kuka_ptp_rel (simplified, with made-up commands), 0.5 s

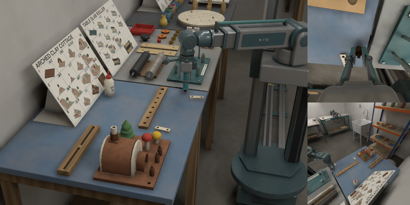R joints 59 93 34 34 0 -94 21, 318 -452 34, -1 0 -100, -99 -17 1, 15. Torso joints 592. Base. Camera 1973 -141 942, -83 -23 -51, -27 96 0

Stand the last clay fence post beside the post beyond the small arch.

PTP_REL {A1 -6.81, A2 5.51, A3 24.9, A4 24.9, A5 0.01, A6 -5.44, A7 7.32}
GRIP(0.2)
